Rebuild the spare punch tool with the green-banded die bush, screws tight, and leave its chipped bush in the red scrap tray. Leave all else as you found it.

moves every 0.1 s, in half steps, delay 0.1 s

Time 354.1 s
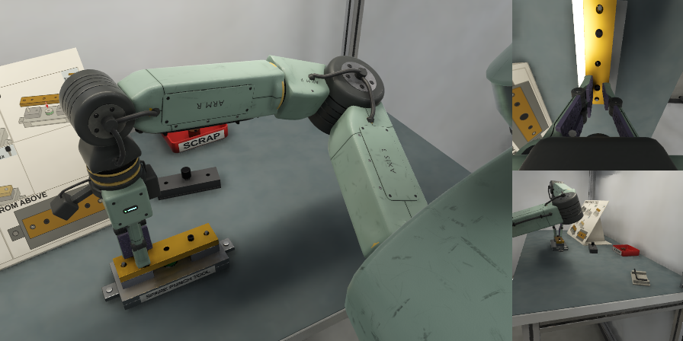C540 R451630361500600500547500412016e529591401

hold
hold
hold
hold
hold
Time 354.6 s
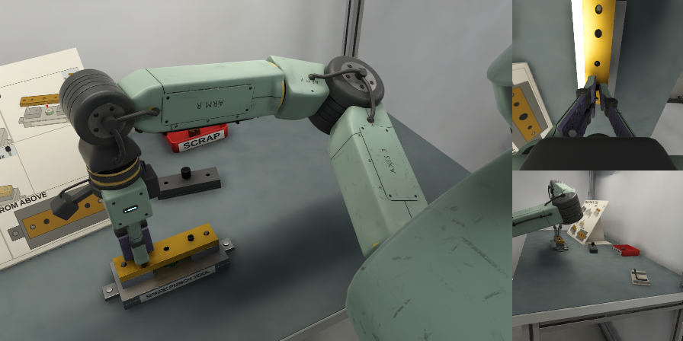C540 R451630361500600500547500412005e529591401

hold
R499500501500530500500
R500500500501562501500
R500500500503588500500
R500500500500602500500
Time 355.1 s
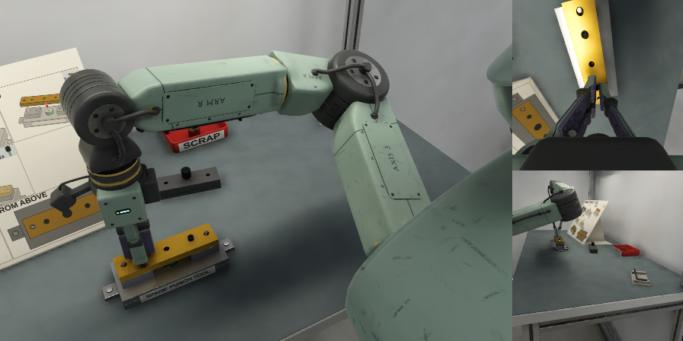C540 R451630361500600500518500402004e530589401

R499500501500606500500e507474490
R499500501500608500500e501490496
R499500501500610500500e497502500
R500500500500606500500e499500499
R500500500500604500500e499504501
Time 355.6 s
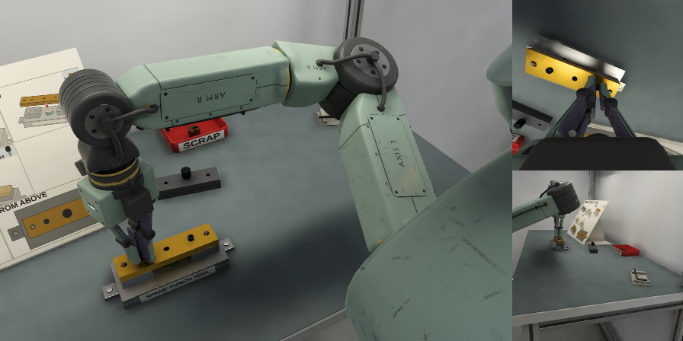C540 R451630361500600500426500432004e532583398

R500500500500606500500e501496499
R500500500500608500500e501496499
R500500500500610500500e499502501
R500500500500606500500e500500500
R500500500500604500500
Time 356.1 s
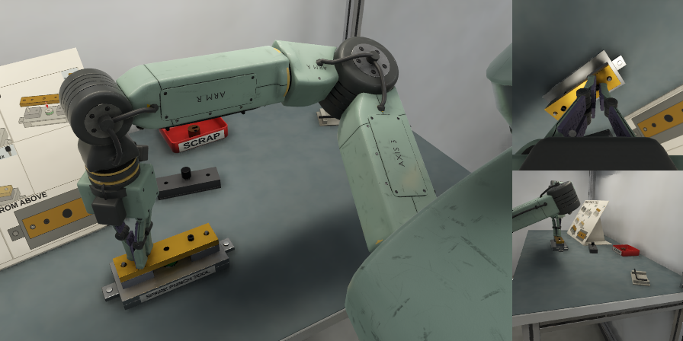C540 R451630361500600500404500527004e532583398

R500500500500590500500
R500500500500574500500e507480490
R500500500500542500500
Re497504503
hold
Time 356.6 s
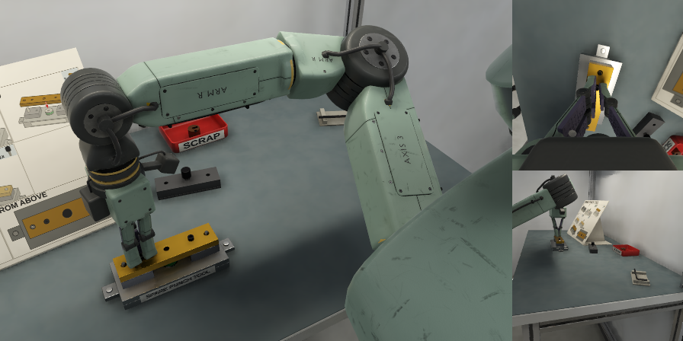C540 R451630361500600500439500579004e534578396

hold
R500500500500500500510
hold
hold
hold
